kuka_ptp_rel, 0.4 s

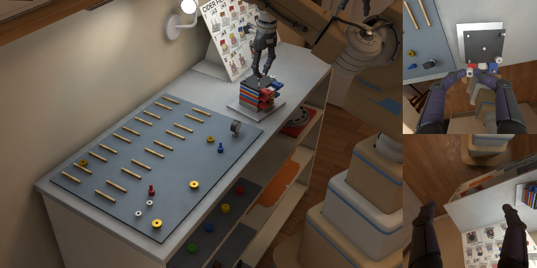R joints 132 10 -115 96 -69 38 84, 387 -133 267, 0 0 -100, 0 100 0, 126, tips 0 -74 146, 0 74 147. L joints 119 30 -118 109 -70 18 -88, 382 238 166, 0 0 -100, 26 -97 0, 10, tips 0 14 146, 0 -13 146. Torso joints 502. Base. Camera -547 1035 871, 67 -41 -62, -52 -85 0

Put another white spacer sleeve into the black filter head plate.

R: PTP_REL {A1 -0.01, A2 -0.02, A3 -0.02, A4 -0.05, A5 0.00, A6 0.01, A7 -0.03}
L: PTP_REL {A1 -1.51, A2 -0.36, A3 -0.87, A4 -1.93, A5 0.77, A6 -0.99, A7 -1.51}
L: GRIP(0.0)
SET_base({forward -0.1, left 0.3, turn_left 0.01})
